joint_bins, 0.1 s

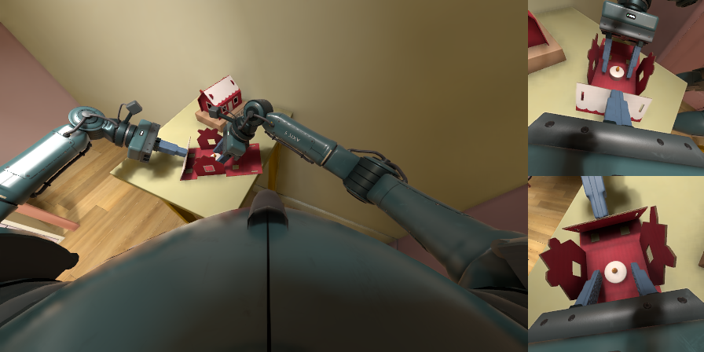R joints 55 2 -62 71 -105 68 -44, 466 157 17, -8 66 -75, 99 13 0, 52. L joints 29 61 -32 93 -64 71 -73, 453 251 55, 10 -81 -58, -99 -12 1, 0. Torso joints 333. Base. Camera 100 0 450, 57 1 -82, 2 -100 0

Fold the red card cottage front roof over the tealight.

128 128 128 128 128 128 128 121 128 128 128 128 128 128 128 0 128 128 128 128
